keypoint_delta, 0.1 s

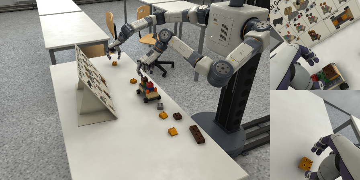R -166 635 1463, 0 100 0, -99 0 16, 48, tips 15 15 124, 24 77 125, 6 78 125, -10 40 66, -22 39 59. L 47 558 1065, -2 100 3, 93 1 36, 44, tips 15 -17 124, 24 -76 125, 6 -76 125, -10 -40 63, -22 -40 55. Base. Camera 1455, -1 53 85, 100 2 0

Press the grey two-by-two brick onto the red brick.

R500501499496500501505500499t500501500i500501500m500500500r500500501l501500500 L524501448502499489505501508t500499500i500500500m500500500r500500502l500500501 B500500500
